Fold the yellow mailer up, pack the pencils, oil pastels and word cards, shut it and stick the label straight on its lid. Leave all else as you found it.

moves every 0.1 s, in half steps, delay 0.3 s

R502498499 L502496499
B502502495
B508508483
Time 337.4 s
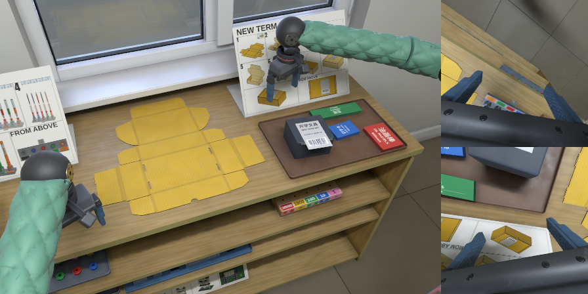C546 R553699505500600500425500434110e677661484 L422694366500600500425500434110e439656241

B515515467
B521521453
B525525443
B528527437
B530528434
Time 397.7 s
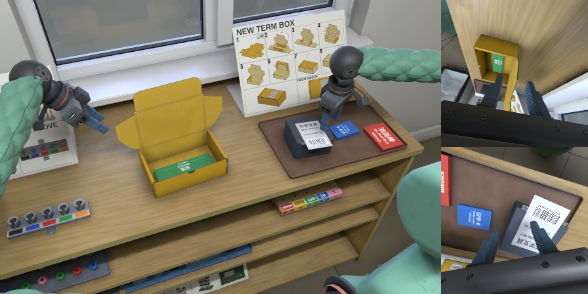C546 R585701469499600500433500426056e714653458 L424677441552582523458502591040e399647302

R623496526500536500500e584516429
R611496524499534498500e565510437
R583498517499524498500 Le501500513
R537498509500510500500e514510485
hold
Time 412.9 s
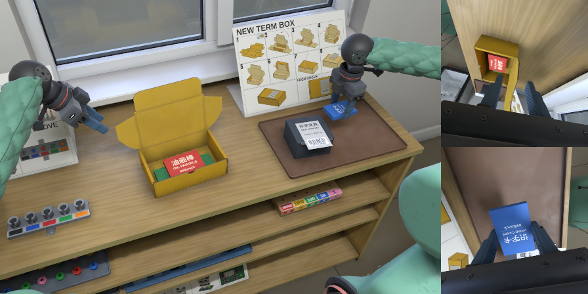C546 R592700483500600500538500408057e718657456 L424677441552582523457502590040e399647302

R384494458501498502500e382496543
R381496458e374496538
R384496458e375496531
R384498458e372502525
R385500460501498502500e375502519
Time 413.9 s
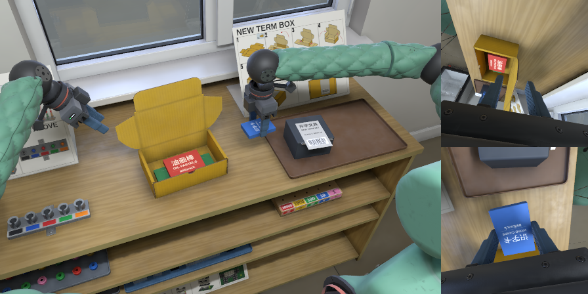C546 R526700462501600500540500409057e655651475 L424677441552582522458502591040e399647302

R388502461e373508481
R384504458e372510474
R390502462e381506469
R399502466e393506467
R431500477
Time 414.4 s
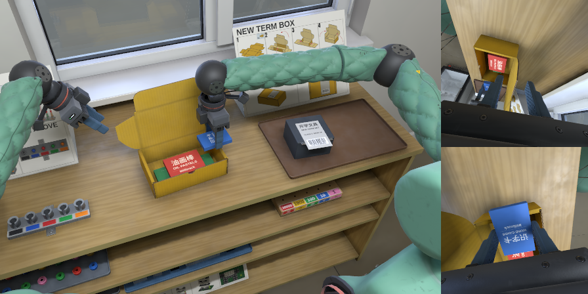C546 R494702451501600500541499409057e621651473 L424677441552582522458502591040e399647303

R468498488
hold
R505496501499498503500
R504496500
hold
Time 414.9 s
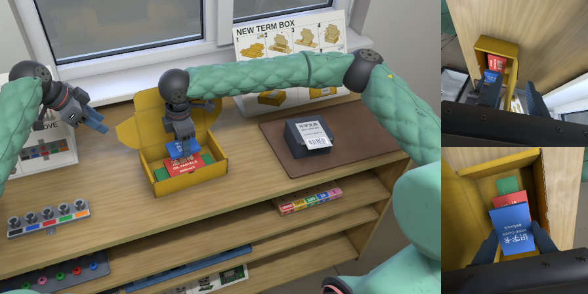C546 R475703444501600500541500409057e599651467 L424677441553582522458502591040e399647303

R501518497 L514516508499502498500
R502556499 L536548526496506498500
R504572500500502500500 L547564533495506499500
R504560500e490536499 L542556524e501506538
R502532496 L528532509
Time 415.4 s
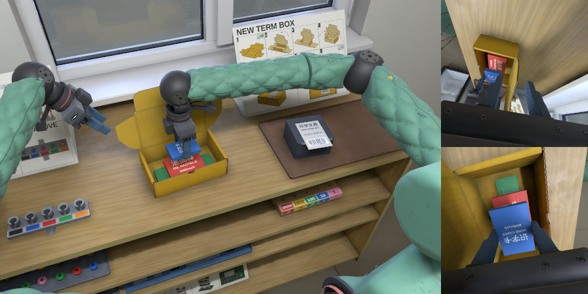C546 R475706444500600500542500409057e600652467 L426680442553582521459503591040e399647304

R501510495 L515510498
hold
hold
R503498501
hold
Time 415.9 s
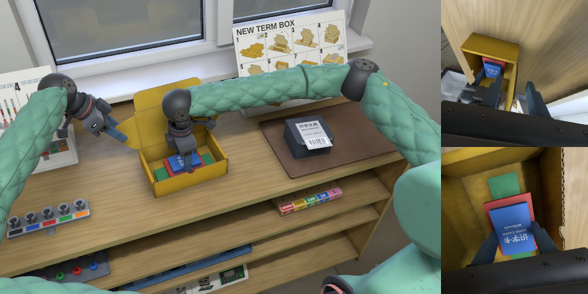C546 R475718444500600500541500409057e599659467 L434691447554582519460505592040e399648310

hold
R504496500
hold
hold
L502496499
hold
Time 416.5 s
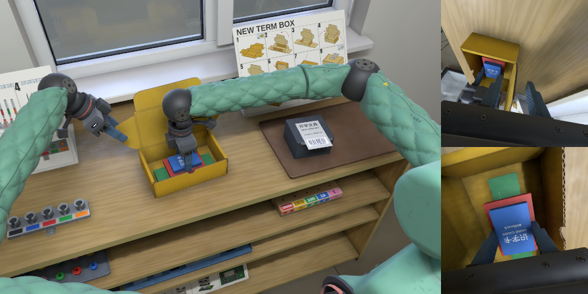C546 R475718445500600500541500409057e600659468 L434691447554582519461505592040e399648310

R502496499500500500510 L502496499500500500460
R502496499500500500509
L503496498
hold
hold
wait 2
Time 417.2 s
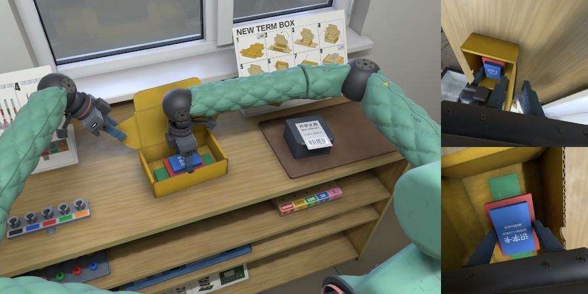C546 R475718445500600500541500409067e600659468 L434691447554582519460505592028e399648310

hold
R503488498
R510442501499500503500
R522396506499500505500
R554390517494498513500e561468518
R583412528488498519500e605492530
R598424538485498522500e622512531
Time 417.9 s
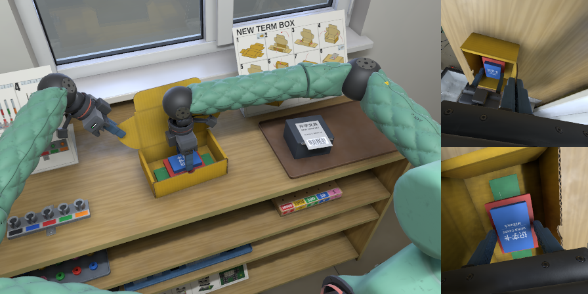C546 R476713445500600499541500409066e601657468 L434691447554582519461505592002e399648310

R600430542484498525500e626526527
R589440555480498530500e625546520
R581450573475498537500e628570514
R568460590473496541500e614578506
R549472601475496540500
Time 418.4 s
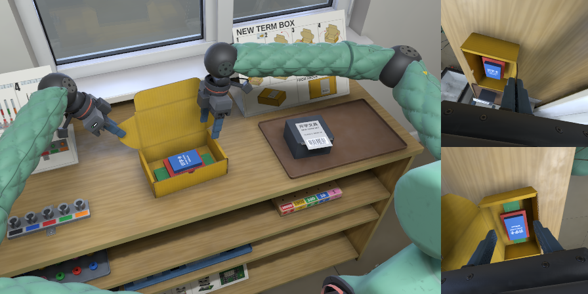C546 R494691452484598491543499410066e630653475 L434691447554582519460505592002e399648310

R499498586483498526500
R458526563493500511500
R446548519499500503500
R457556490e458532499
R480536486e478520499
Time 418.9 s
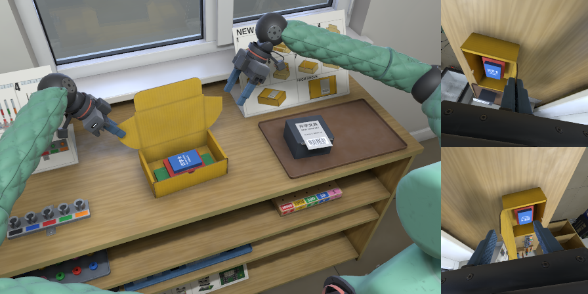C546 R510681476452583470547494412066e655671476 L434691447554582519460505592002e399649309

hold
hold
hold
hold
hold
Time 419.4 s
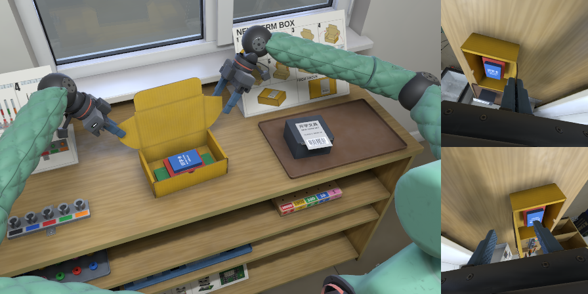C546 R501691478452582469547494412066e649675476 L434691447554582519461505592002e399649310

R501496497
L501494497
hold
R502498499
hold
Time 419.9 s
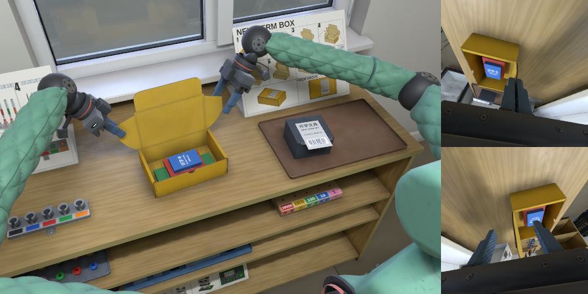C546 R501691478451582469547495412066e649675476 L434691447554582519460505592002e399649309

hold
R502496499500500500460
R502496499500500500460
R502496499500500500460 L502496499
R503498498499500503460
R503498498499500503464
R503496498500500500500
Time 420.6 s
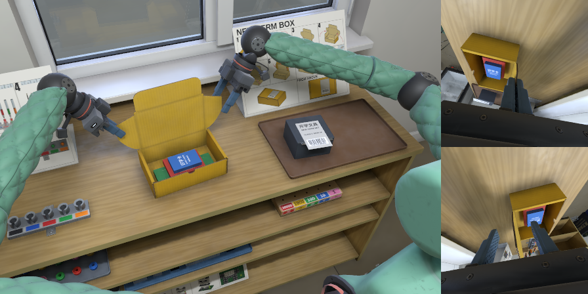C546 R500691478452582469547494412047e649675476 L433691447554582519460505592002e399649309

R502496499
hold
hold
hold
hold
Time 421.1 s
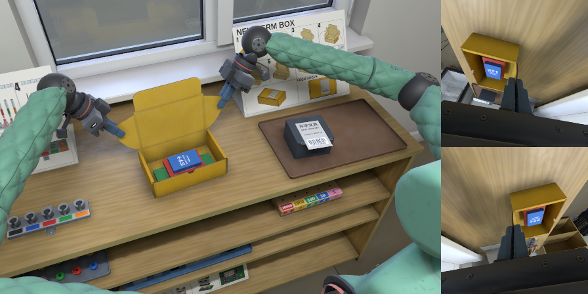C546 R500691478451581469547495412002e649676476 L433691447554582519460505592002e399649309

hold
R503496494502512499500 L504496495500490500500
R508496486501532497500 L508494491500474500500
R509494476501550497500 L515494482499456503500
R509494472503562498500e523466500 L519494477502442503500e499504445
R505494469505568497500 L524496477502432503500
R501496469502568496500 L526496481500430504500
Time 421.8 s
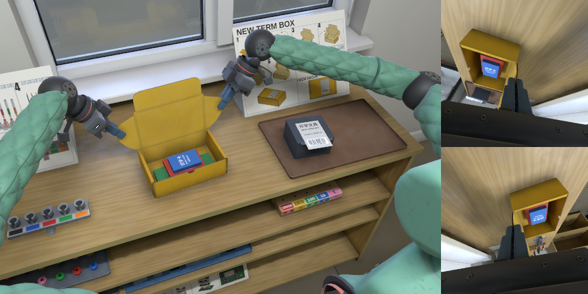C546 R501691477448582475536495407002e652675476 L434691446552582523452505588002e399649306

R497500471502568496500e467484503 L528498484500430504500
R493500472503568498500 L530500488502432503500
R491500473504566500500 L531498489504436502500
R489500472506566503500 L532498491506436503500
R489500472509566504500 L533500493509436504500e501484525
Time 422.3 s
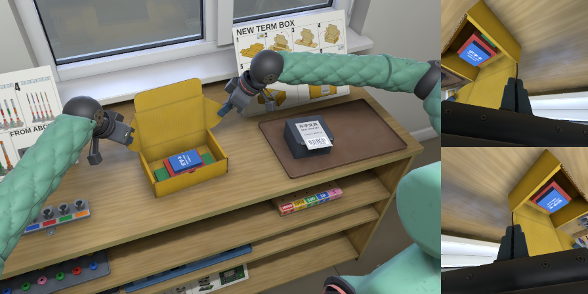C546 R501691468446583517467498406002e655666476 L440690440521583551407502536002e399651290

R487502473511564507500e412482495 L534502494514438504500e501480534
R485504474515562510500e410488492 L534504494518440503500e500484544
R488506475517554513500e416498491 L531506494523446503500e499490547
R492510474521544516500e430506490 L526510492526456506500e498500540
R499512478523528517500e449510492 L522514490529472506500e500508523
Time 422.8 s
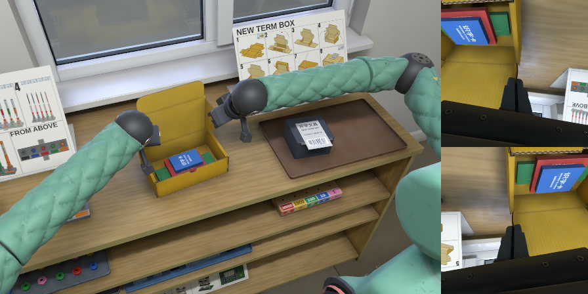C546 R498692461465578552418501443002e638659476 L447692438484578560403498476002e399648292

R503514482528514516500e469510495 L515518487531486510500e497522502
R508516482532504516500e482506497 L512520484531496514500
R510518485535498512500 L508522482531504517500
R514520488535490508500 L505522481530512520500
R516520491534482503500 L500522484525518523500
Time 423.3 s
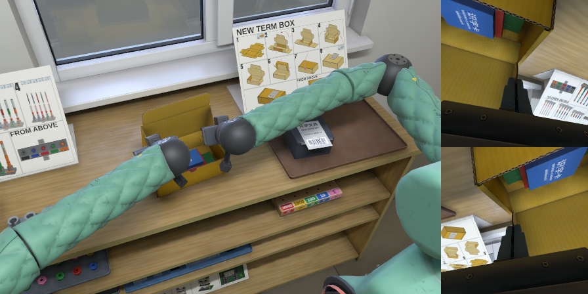C546 R497696456472558576405496469002e623659474 L452695436460558571414504448002e399649298

R515516494528484500500e510488501 L501518486516516521500
R507504496513494499500e497492499 L502508492508508509500
hold
R502498499500500500500
hold
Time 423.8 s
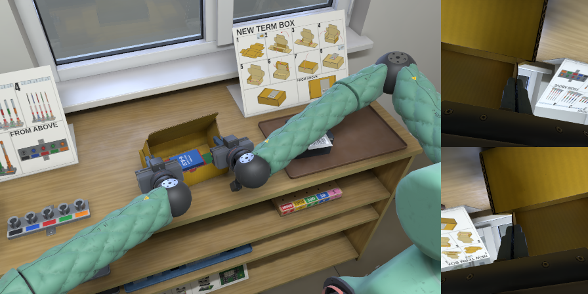C546 R499701453460533585410501457002e624657474 L453700432461532586409499459002e398660287

hold
L501500497497500499540
L501500497497500499540
L502502499500500500540
L502500499500500500540
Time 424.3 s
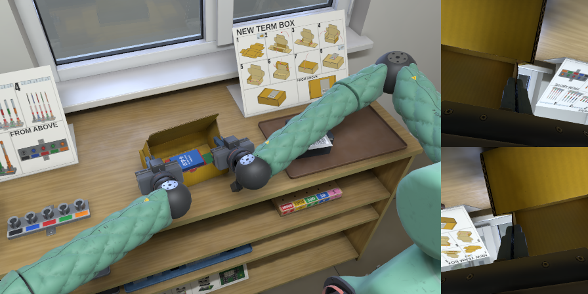C546 R500701453460533585410501457002e624657474 L453701432461532587409499460002e399660287

L502496499500500500540
L502496499500500500537
hold
hold
L502496499
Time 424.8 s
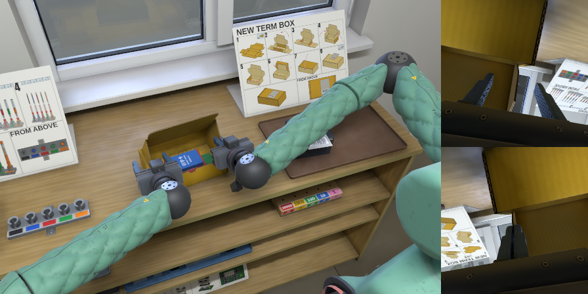C546 R499701453459533585410501457002e624657474 L453701432461532586409499460073e399660286

hold
L504494495497500499500
L510482478480502493500
L518468460463504487500
L524456449455508486500
L522448450451520491500
L519440457451532498500
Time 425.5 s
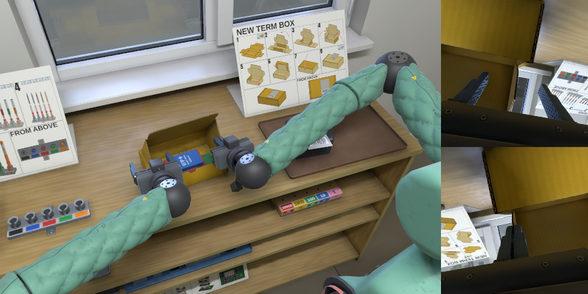C546 R499701453459533585410501457002e624657474 L453701431462536585408499460089e399660285

L516432468452544505500e504468491
L514426480454552508500
R503496501 L514418496459560512500
L516418512462562515500
L516424523465562515500
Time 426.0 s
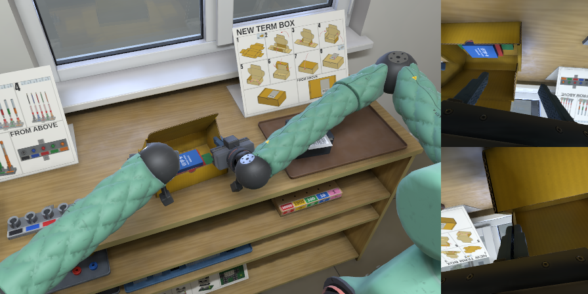C546 R499701453459533585410501457002e624657474 L458686418482573565402489485089e400654277

L517426534467564514500
L518446555466562513500e513418608
L521466576462560515500
L523484593463556516500
L525496603462556515500
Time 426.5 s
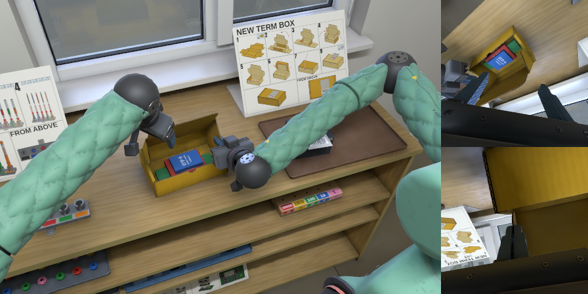C546 R499701453459534585410501457002e625657474 L462666422502592540413481546089e401639292

L533524589469546511500e544460652
L545558562478532510500e536482618
L538560522486518504500e520506574
L525544488489506497500e504516530
L514536471488500495500
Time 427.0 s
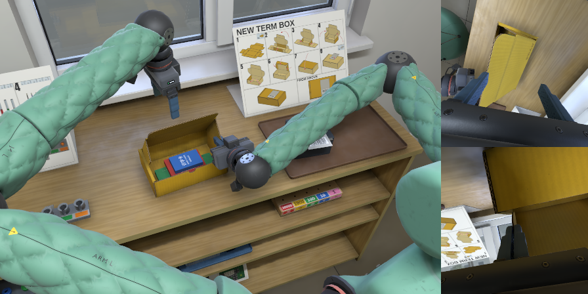C546 R499701453460534585410501457002e624657474 L468664446502600505451497587089e410619331

L511538475485500495500
L513546479482500492500
L515552478482500492500
L511554482482500492500e499528526
L501550495482498492500e504526535
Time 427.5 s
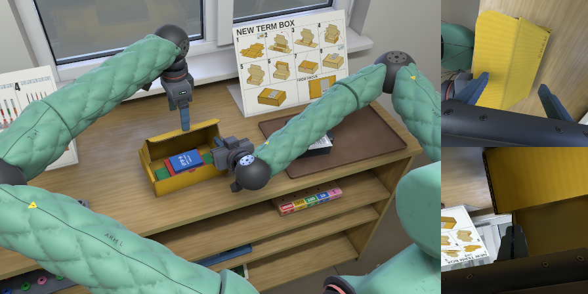C546 R499701453460532586410501457002e624657474 L474678446504599490459511591089e412621340

L497548506481498490500e508524542
L495542512481500490500
L495534515482500492500
L495526515485500495500
L496516509492500498500
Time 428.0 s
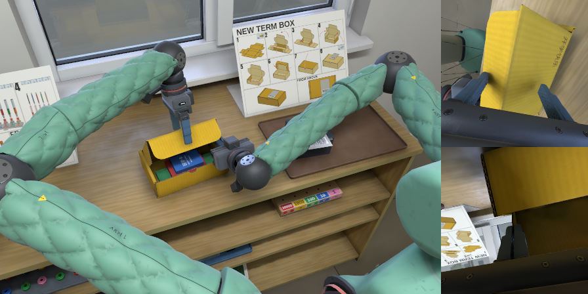C546 R499701453459532585410501457002e624657474 L476690444512596473460529587090e413627347

hold
hold
R501494497503500501534
hold
hold
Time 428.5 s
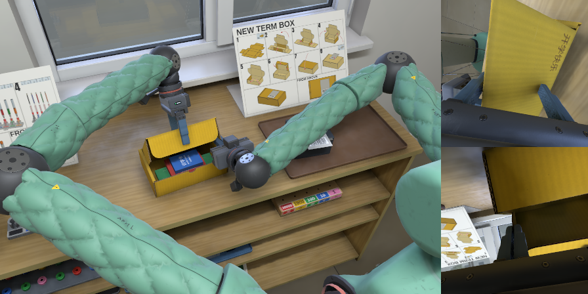C546 R499701453460534585410501457002e624657474 L474696447518590460463544582090e415630354

hold
hold
hold
hold
hold
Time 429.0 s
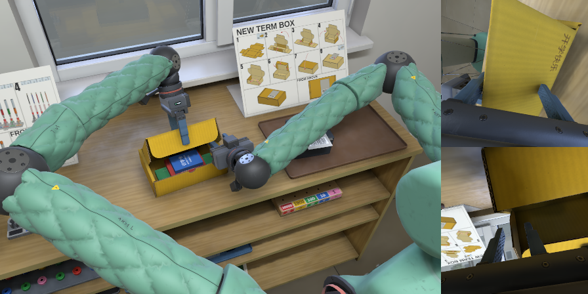C546 R499701453460533585410501457036e624657474 L474696447518590460463544582090e415630354

R503498498
R519486473499500498500
R541470442495498496500e507488500
R560462447486494483500e534474503
R573462479472488468500e581466509
R578466503464486458500e602466508 L504504495505498501500
R580468511462484457500e605464502 L506508494510500506500
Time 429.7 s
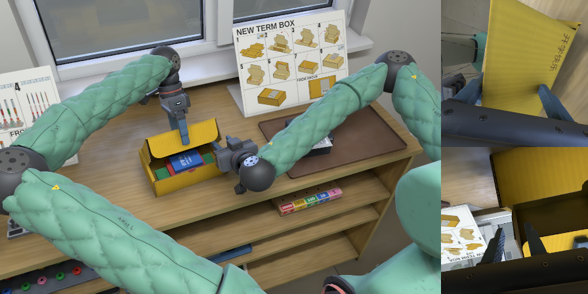C546 R502700449460534585410502457036e624655474 L474696447518590460463544582090e415630354

R578466511462484457500e598468499 L504512491517500509500
R575466510462484457500e586476497 L505514488522500510500
R577478506474476459500e579482494 L505516488524500509500
R582494501487464461500e583488492 L505516488525500511500
R584504498496458465500 L506518490525500511500
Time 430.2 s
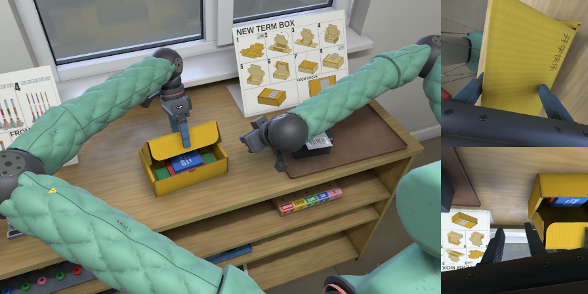C546 R523690446469571563421517442036e649644474 L474698446514593467461536585090e413630351

R583506496500458468500 L506518490525500511500
R586508497503456466500 L504518491522500510500
R583508496505456465500 L503516494519500510500e495502487
R583506496507456468500 L503514494518500508500
R583506496510456469500e570492478 L502512496515500505500
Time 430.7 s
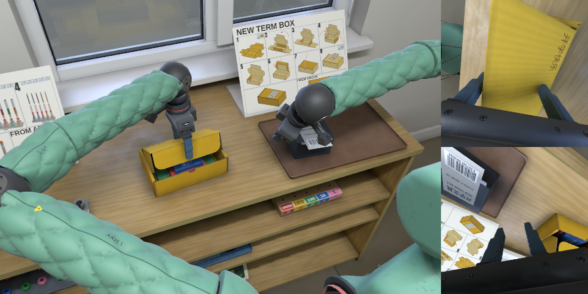C546 R545689446480586546453533418036e671640471 L475702444504599491459510591090e410631341

R580506495513458470500 L502510496510500506500
R579506496513460470500 L502508496507500505500
R555506496509472479500 L501506497504500502500
R524500498504488491500
L501502497
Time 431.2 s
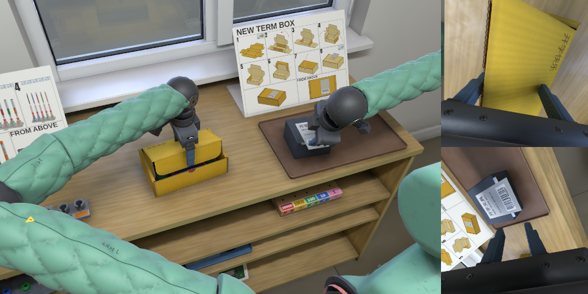C546 R568691445487587547502547412036e691637465 L476706443497600507459493591090e408631336

hold
L501502497500500500520
R506526518 L504502491497500499500
R508564542500498500500e522548501 L509500483494500497500
R506576547e518554503 L508496486491500496500
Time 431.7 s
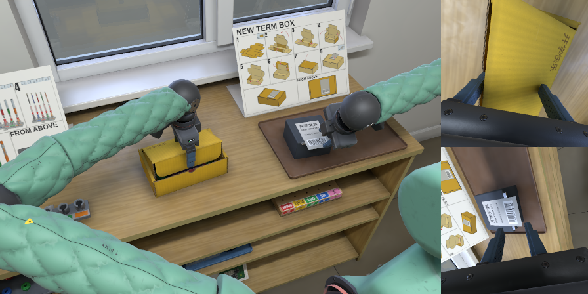C546 R575692445489587549519550415036e697637463 L476706443496600509459490591090e408631336

R502560536e505542504 L504492491487500494500
R499532522 L503494494484498493500
R497504511 L503500494488498495500
R499486503 L503510494494500497500
R499480503 L502518492
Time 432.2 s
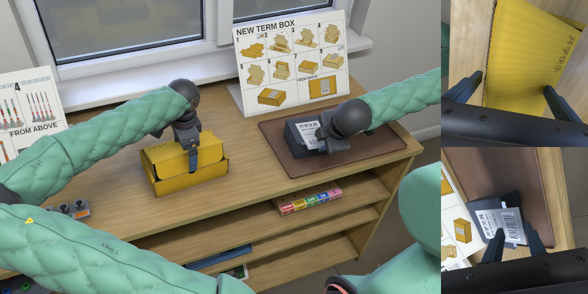C546 R575706454489587548519549415036e700646464 L477706441499600503459497591110e408631336

R500480504 L503522494
R499478505 L502520496498500501500
R499484505 L501516497
R501492502 L501512497
hold
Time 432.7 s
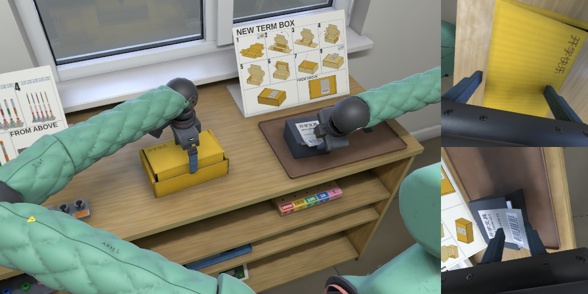C546 R575704456489587548519550415036e701645463 L477708440501600499459502591110e408632337

hold
R502498499501500502464 L486476504495500496460
L465448511491500496460e504488502
R501496497 L438436520487498494460e506482503
L418440526484498493460
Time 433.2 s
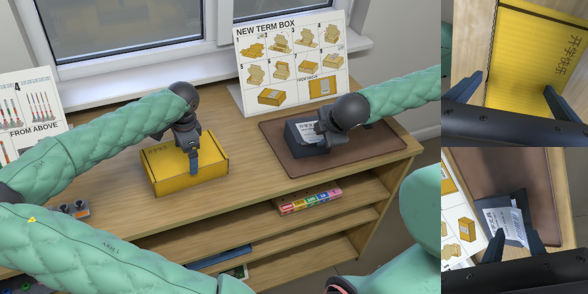C546 R575702457489587548519550415036e701644463 L477709440500600499459500591109e408633337

L414450527484500493460
L425460522485500495460
R502492499 L455474514492500498460
R501484502 L489490504498500501460
R500472504 L502496499501500502476
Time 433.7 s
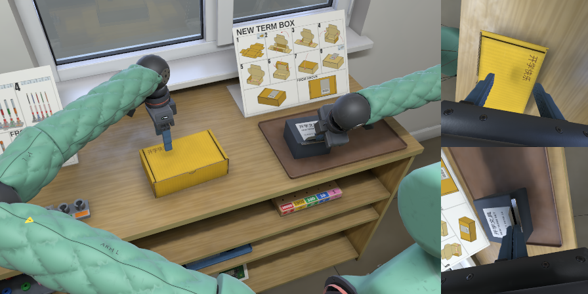C546 R575702457489587549519550416000e702645463 L460696446506599488459513590064e408631336

R501464509
R499458514
R498452520e501476495
R494444526
R490440531
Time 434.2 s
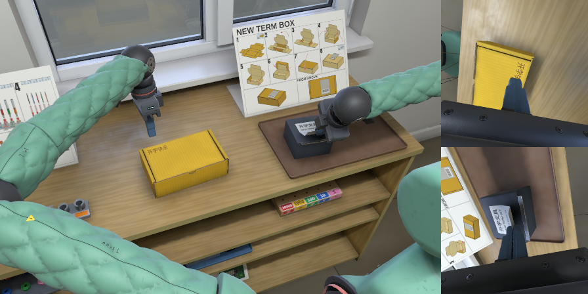C546 R574698458489587549519550416000e702642462 L454693448507599484459517589000e408631337

R476438526500498500500
R454436517
R422458492502494499500
R398486467502492499500e384474532
R386498455500492500500e373480532
